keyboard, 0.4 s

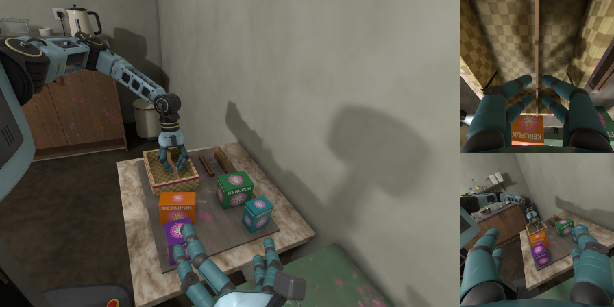R 27 305 196, -22 16 96, 92 36 15, 112, tips 19 -66 131, 19 66 131, -19 66 131, -19 -66 131. L -146 536 657, 11 96 -27, 91 1 42, 15, tips 19 15 131, 19 -16 131, -19 -16 131, -19 15 131. Base. Camera 1360, 6 57 82, 99 -10 0

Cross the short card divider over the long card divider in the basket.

L> d52 r35 w25 z2 thumb 0 1 1
